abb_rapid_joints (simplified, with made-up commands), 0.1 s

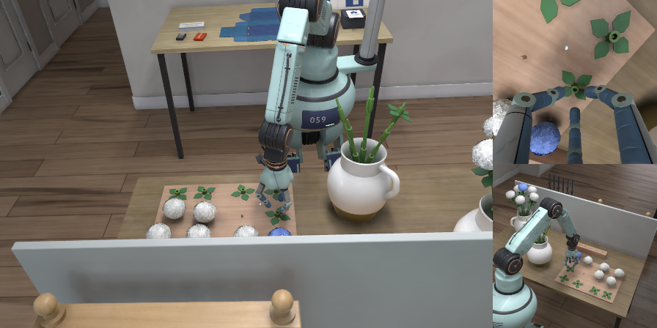R joints 27 46 101 7 27 -118, 428 -236 55, 0 0 -100, 10 100 0, 35, tips 0 -25 146, 22 13 147, -22 13 147. Torso joints 285. Base. Camera 1308 -394 930, -78 6 -63, 13 99 -6
MoveAbsJ [27.2,46.1,100.8,7.4,26.7,-118.1], v10, fine, tool0;
g_MoveTo 35.2;
Set_thumb [0.0,-25.5,146.3];
Set_index [22.4,12.7,146.7];
Set_middle [-22.1,12.9,146.9];
Set_torso [284.8];
Set_base [0.0,0.0,0.0];

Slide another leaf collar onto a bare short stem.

MoveAbsJ [27.1,47.4,100.4,7.6,25.8,-118.2], v60, fine, tool0;
g_MoveTo 26.9;
Set_thumb [0.0,-21.5,144.3];
Set_index [15.4,8.7,143.7];
Set_middle [-15.1,8.9,143.9];
